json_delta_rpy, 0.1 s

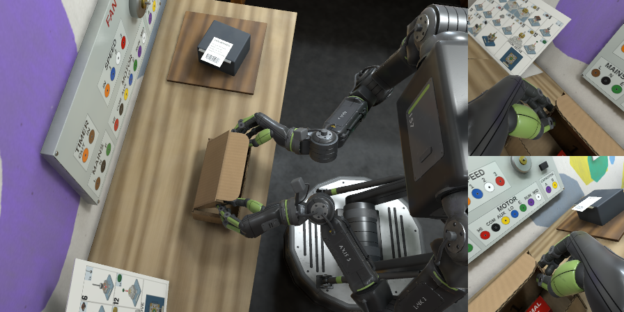R 467 -84 911, 86 29 -41, 35 -93 7, 5, tips 15 37 124, 22 59 128, 4 55 124, -13 52 121, -28 51 110. L 485 88 911, 77 -51 -38, -57 -82 -5, 5, tips 15 -38 125, 22 -61 127, 4 -54 125, -13 -48 121, -28 -51 109. Base. Camera 461 416 1973, 1 -39 -92, -100 -3 1

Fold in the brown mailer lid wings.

{"right": {"position": {"x": -2.4, "y": -1.3, "z": -2.9}, "rotation": {"roll": -0.1, "pitch": -0.3, "yaw": 0.8}, "grip": 0.00, "thumb": {"thumb_x": 1.5, "thumb_y": 0.3, "thumb_z": 0.1}}, "left": {"position": {"x": -1.3, "y": 2.7, "z": -3.1}, "rotation": {"roll": 0.1, "pitch": -0.7, "yaw": -1.3}, "grip": 0.00, "middle": {"middle_x": -0.9, "middle_y": -1.7, "middle_z": 1.8}}}
